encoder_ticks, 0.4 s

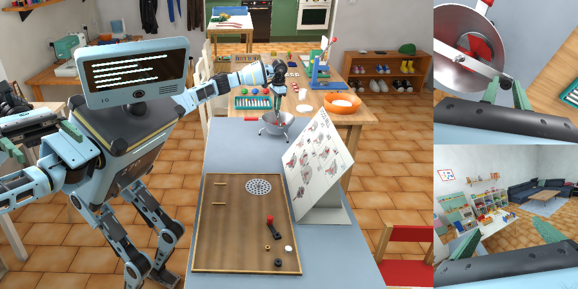R joints 91 93 19 133 84 -91 -139, 340 -418 492, 98 -13 -17, -12 -99 9, 110. L joints 66 89 -15 57 -100 104 -168, 345 776 121, 0 0 -100, -72 69 0, 30. Torso joints 303. Base. Camera 941 -700 823, -48 71 -51, 84 54 -3
3086,3101,2270,3567,3006,1010,462,110,2798,3061,1873,2696,911,3227,142,30,303,0,0,2048

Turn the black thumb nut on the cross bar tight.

3086,3101,2270,3567,3006,1010,462,110,2787,3064,1879,2697,917,3224,607,30,303,0,0,2048
